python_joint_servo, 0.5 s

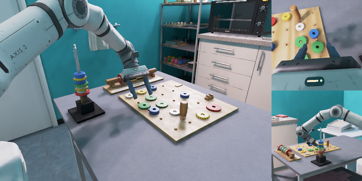R joints -31 60 64 -33 88 -39, 629 206 65, -10 -70 -71, -99 14 0, 63. Torso joints 443. Base. Camera 227 -328 389, 51 75 -42, 81 -58 -4
arm.servo_j([-0.549, 1.045, 1.123, -0.574, 1.539, -0.688])
arm.gripper.move(0.063)
torso.move(0.443)
base.move(0.000, 0.000, 0.000)

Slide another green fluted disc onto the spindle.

arm.servo_j([-0.538, 1.064, 1.161, -0.583, 1.487, -0.665])
